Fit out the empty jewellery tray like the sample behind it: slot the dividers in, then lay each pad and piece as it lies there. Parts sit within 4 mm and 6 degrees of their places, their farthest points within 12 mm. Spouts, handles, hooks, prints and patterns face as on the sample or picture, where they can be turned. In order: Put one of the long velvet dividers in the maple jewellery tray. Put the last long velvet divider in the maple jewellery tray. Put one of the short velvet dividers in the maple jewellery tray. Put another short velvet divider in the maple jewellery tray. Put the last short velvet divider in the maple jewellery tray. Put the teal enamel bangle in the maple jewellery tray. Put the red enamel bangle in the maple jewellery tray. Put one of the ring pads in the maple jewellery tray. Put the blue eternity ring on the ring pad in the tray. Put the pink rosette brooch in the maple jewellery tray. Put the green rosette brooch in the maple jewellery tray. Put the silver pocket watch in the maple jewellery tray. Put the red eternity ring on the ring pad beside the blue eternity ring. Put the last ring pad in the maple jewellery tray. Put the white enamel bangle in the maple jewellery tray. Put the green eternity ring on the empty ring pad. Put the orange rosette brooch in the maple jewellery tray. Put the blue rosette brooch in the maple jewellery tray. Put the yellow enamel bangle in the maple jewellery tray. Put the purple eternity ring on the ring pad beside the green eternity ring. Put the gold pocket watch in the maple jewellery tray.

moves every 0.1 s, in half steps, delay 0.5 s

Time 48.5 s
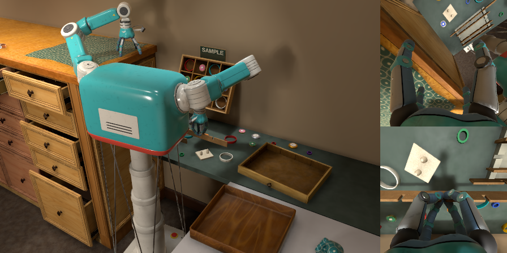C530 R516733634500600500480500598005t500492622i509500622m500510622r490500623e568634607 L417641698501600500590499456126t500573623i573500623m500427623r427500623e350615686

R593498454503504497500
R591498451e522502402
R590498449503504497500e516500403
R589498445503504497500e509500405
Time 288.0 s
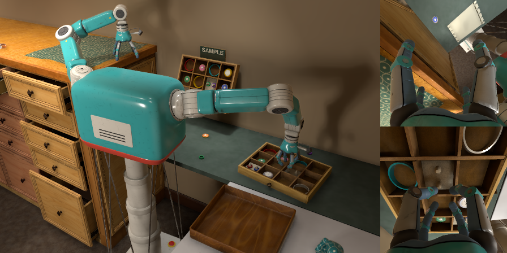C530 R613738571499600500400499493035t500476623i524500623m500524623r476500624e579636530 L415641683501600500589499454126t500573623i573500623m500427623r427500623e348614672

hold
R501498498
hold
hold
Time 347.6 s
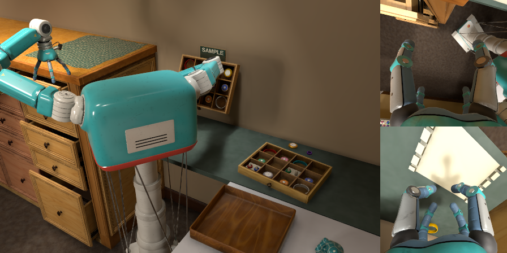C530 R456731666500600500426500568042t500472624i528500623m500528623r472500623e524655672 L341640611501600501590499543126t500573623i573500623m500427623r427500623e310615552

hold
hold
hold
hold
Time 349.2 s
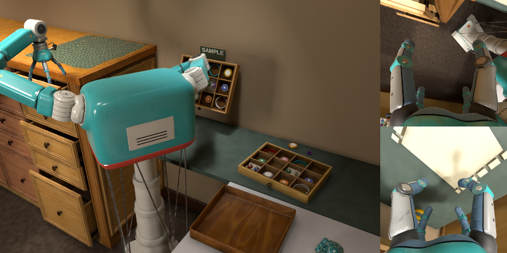C530 R448731676514598514419503559091t500447624i552500624m500552624r448500624e507654678 L339640611501600501589499545126t500573623i573500623m500427623r427500623e309615551

R511498532517486472500
R513498535517486472500
R515500534517486472500
R518500530517486470500
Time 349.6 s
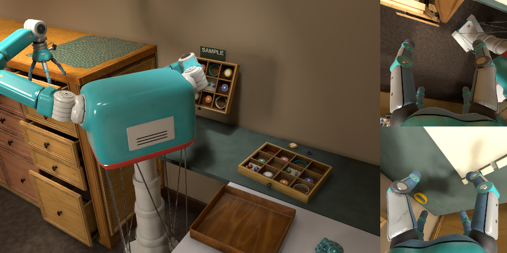C530 R446731685531590531414513549108t500439623i561500624m500561623r439500624e495653678 L339641612501600500589499545126t500573623i573500623m500427623r427500623e309615551

R520498531515488469500e463500491
R520500531515488469500e467504491
R522500531513488468500
R524502532514490467500
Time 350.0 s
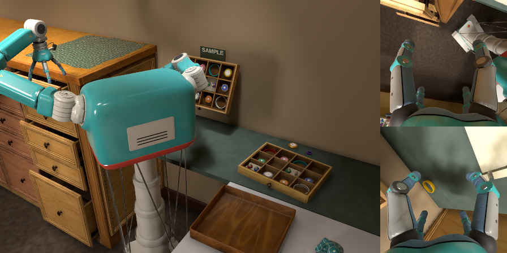C530 R449731693545577545413526542109t500439623i561500624m500561623r439500623e487654677 L339641612501600500589499545126t500573623i573500623m500427623r427500623e309615551

R522502531514492467500
R520506531514492467500
R518508532514492467500
R518512532512494466500
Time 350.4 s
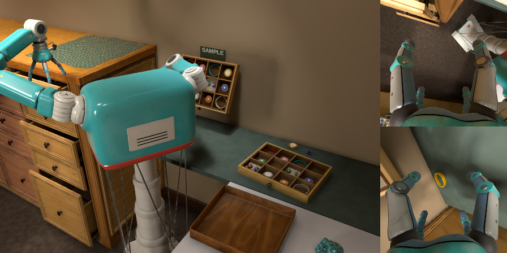C530 R454731701557559557418542538109t500439623i561500624m500561623r439500623e481655675 L339640612501600501589499545126t500573623i573500623m500427623r427500623e309615551

R515524534511496468500
R517536536511496470500
R531534544506496481500
R548526551
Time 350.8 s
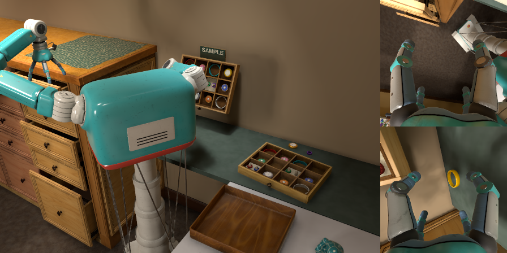C530 R459732708566536566429559539109t500439623i561500624m500561623r439500623e474661671 L339641612501600501589499545126t500573623i573500623m500427623r427500623e309615551

R547516547
R535512531
R516504515
hold
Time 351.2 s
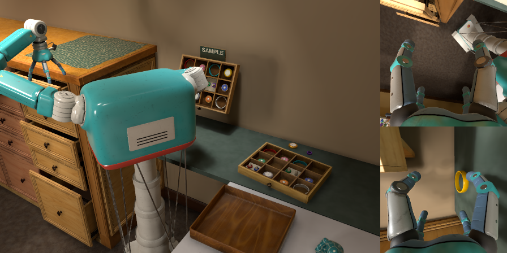C530 R464739717570517570442570541109t500439623i561500624m500561623r439500623e470673665 L339641612501600501589499545126t500573623i573500623m500427623r427500623e309615551

R502498501
hold
hold
hold
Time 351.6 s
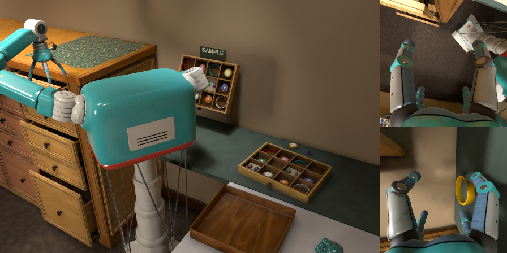C530 R471742725570517570442570541109t500439623i561500624m500561623r439500623e475676666 L339640612501600501589499545126t500573623i573500623m500427623r427500623e309615551

hold
R502496499
R506498502
R510500503
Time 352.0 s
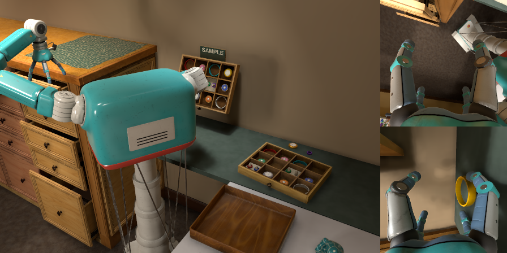C530 R471742725569517570441570541109t500439623i561500624m500561623r439500623e475676666 L339640612501600501589499545126t500573623i573500623m500427623r427500623e309615551

R511502505
R508502507
R507502506
R507502506
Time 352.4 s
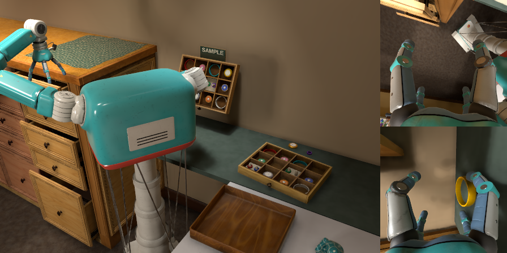C530 R472742725569517570441570541109t500439623i561500624m500561623r439500623e475676666 L339640612501600501589499545126t500573623i573500623m500427623r427500623e309615551

R507502504
R509502505
R508502507m500501500
R501498498
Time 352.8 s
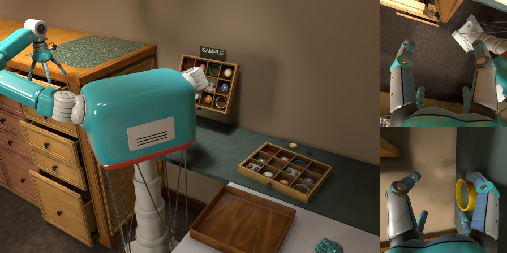C530 R474743727570517570441570541109t500439623i561500624m500561623r439500623e476677666 L339640612501600500589499545126t500573623i573500623m500427623r427500623e309615551

hold
Ri502500500
Ri502500499m500502499
hold
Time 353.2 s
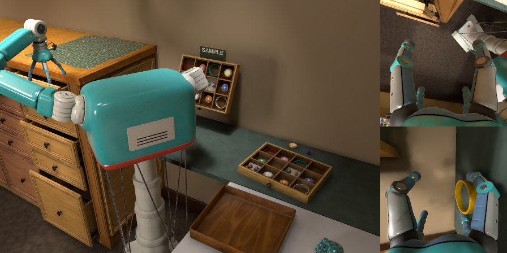C530 R475744728570517570441570541108t500439623i560500624m500560623r439500623e476678666 L339640612501600501589499545126t500573623i573500623m500427623r427500623e309615551

Rm500503499
Rt500502500i500500499m500500499r501500500
Rt500505500i495500500m500495500r504500500
R501500498t500505500i494500500
R501500498501502502500t500504500i494500501m500494501r504500500
R501500498i496500500m500496500r504500500
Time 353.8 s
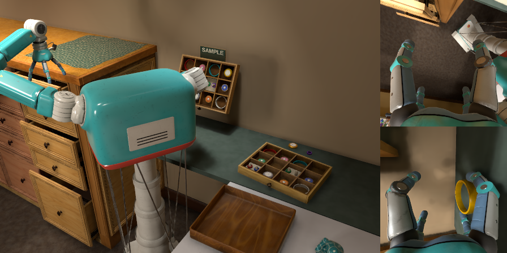C530 R475744728570517570441570541108t500439623i561500623m500560623r439500623e476678666 L339640612501600501589499545126t500573623i573500623m500427623r427500623e309615551

R501500498500500500500t500502500r504500500
Rt500502500i501500500m500501500
Rt500499500i498500500m500498500r501500500
Rt500502500i492500500m500492500r506500500
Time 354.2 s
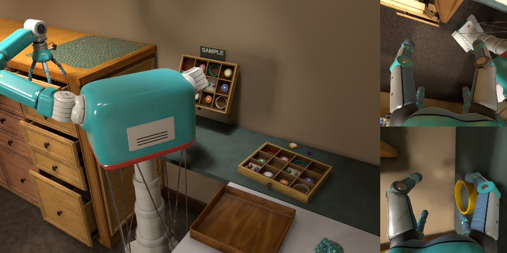C530 R475744728570517570441570541100t500443623i556500623m500557623r442500623e476678666 L339640612501600500589499545126t500573623i573500623m500427623r427500623e309615551

Rt500507500i486500500m500486500r512500500
R493498490t500509501i484500500m500484500r514500500
R479498477t500499500i500500501m500499500r496500500
R466496465t500496500i501500500r492500500
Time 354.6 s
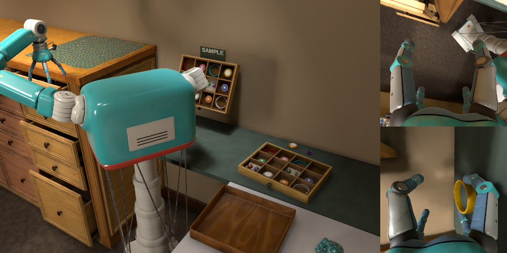C530 R475744728570518569441569542096t500445623i555500623m500555623r446500623e476679666 L339640612501600501589499545126t500573623i573500623m500427623r427500623e309615551

R458496457
R454498451
R454498451
R460498457i498500500
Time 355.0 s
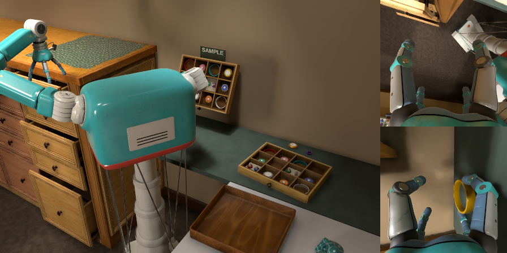C530 R473744726570518569441569541088t500452624i552500623m500553623r457500623e475679665 L339640612501600500589499545126t500573623i573500623m500427623r427500623e309615551

R468498466
R481498478m500497501
R493498490
Ri498500500
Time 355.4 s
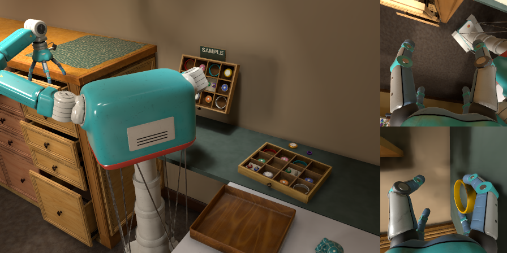C530 R464744717570518569441569541094t500447623i554500623m500554623r448500623e470680662 L339640612501600500589499545126t500573623i573500623m500427623r427500623e309615551

Ri497500500m500496500
hold
R501496498
Rm500496500
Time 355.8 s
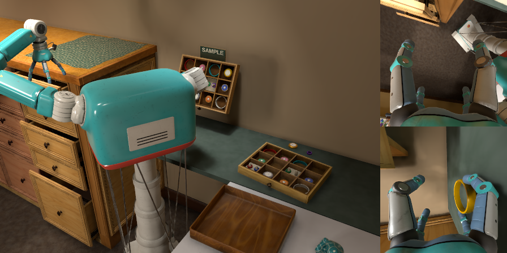C530 R458744711570518569441569541094t500447623i554500623m500554623r448500623e467681660 L339640612501600501589499545126t500573623i573500623m500427623r427500623e309615551

hold
hold
Rt500494500i503500500m500502500r493500500
Rt500493500i506500500m500505500r492500500
